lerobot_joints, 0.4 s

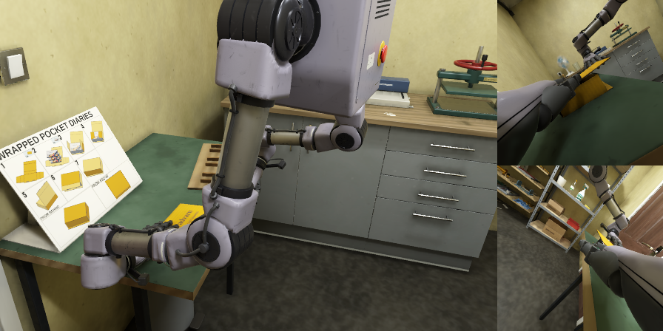R joints -11 17 91 69 -87 -100, 273 -214 839, -2 27 -96, -7 96 27, 29, tips 56 104 75, 30 143 97, 5 153 102, -20 145 97, -44 121 86. L joints 0 10 75 78 -81 -96, 345 137 838, -2 -50 -87, -18 85 -49, 29, tips 55 -104 74, 30 -142 98, 5 -153 102, -20 -145 97, -44 -123 85. Torso joints 635. Base. Camera -219 744 1518, 41 -80 -44, -88 -47 3
{"right_j1.pos": -10.8, "right_j2.pos": 16.5, "right_j3.pos": 91.3, "right_j4.pos": 69.2, "right_j5.pos": -87.2, "right_j6.pos": -99.9, "right_grip.pos": 31, "right_thumb_x.pos": 55.6, "right_thumb_y.pos": 103.5, "right_thumb_z.pos": 74.5, "right_index_x.pos": 30.3, "right_index_y.pos": 142.8, "right_index_z.pos": 96.8, "right_middle_x.pos": 5.0, "right_middle_y.pos": 153.1, "right_middle_z.pos": 102.2, "right_ring_x.pos": -20.1, "right_ring_y.pos": 145.0, "right_ring_z.pos": 97.3, "right_little_x.pos": -44.1, "right_little_y.pos": 121.5, "right_little_z.pos": 85.8, "left_j1.pos": -0.2, "left_j2.pos": 10.1, "left_j3.pos": 75.1, "left_j4.pos": 78.4, "left_j5.pos": -81.0, "left_j6.pos": -95.8, "left_grip.pos": 30, "left_thumb_x.pos": 55.4, "left_thumb_y.pos": -103.8, "left_thumb_z.pos": 74.3, "left_index_x.pos": 30.2, "left_index_y.pos": -142.5, "left_index_z.pos": 97.8, "left_middle_x.pos": 5.0, "left_middle_y.pos": -153.3, "left_middle_z.pos": 102.0, "left_ring_x.pos": -20.1, "left_ring_y.pos": -144.8, "left_ring_z.pos": 97.4, "left_little_x.pos": -44.5, "left_little_y.pos": -122.9, "left_little_z.pos": 84.6, "t1.pos": 634.7, "forward.pos": 0.0, "left.pos": 0.0, "turn_left.pos": 0.0}

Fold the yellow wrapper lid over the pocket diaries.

{"right_j1.pos": 2.8, "right_j2.pos": 11.8, "right_j3.pos": 78.4, "right_j4.pos": 62.1, "right_j5.pos": -91.9, "right_j6.pos": -102.6, "right_grip.pos": 30, "right_thumb_x.pos": 56.5, "right_thumb_y.pos": 103.9, "right_thumb_z.pos": 74.6, "right_index_x.pos": 30.3, "right_index_y.pos": 142.9, "right_index_z.pos": 97.6, "right_middle_x.pos": 5.0, "right_middle_y.pos": 153.0, "right_middle_z.pos": 102.0, "right_ring_x.pos": -19.5, "right_ring_y.pos": 144.4, "right_ring_z.pos": 97.9, "right_little_x.pos": -44.0, "right_little_y.pos": 121.0, "right_little_z.pos": 85.5, "left_j1.pos": -0.5, "left_j2.pos": 10.0, "left_j3.pos": 75.4, "left_j4.pos": 78.0, "left_j5.pos": -80.9, "left_j6.pos": -95.5, "left_grip.pos": 30, "left_thumb_x.pos": 55.2, "left_thumb_y.pos": -104.2, "left_thumb_z.pos": 74.3, "left_index_x.pos": 30.2, "left_index_y.pos": -141.4, "left_index_z.pos": 98.8, "left_middle_x.pos": 5.0, "left_middle_y.pos": -153.9, "left_middle_z.pos": 101.6, "left_ring_x.pos": -20.3, "left_ring_y.pos": -144.6, "left_ring_z.pos": 97.6, "left_little_x.pos": -44.2, "left_little_y.pos": -123.6, "left_little_z.pos": 84.3, "t1.pos": 634.7, "forward.pos": 0.0, "left.pos": 0.0, "turn_left.pos": 0.0}
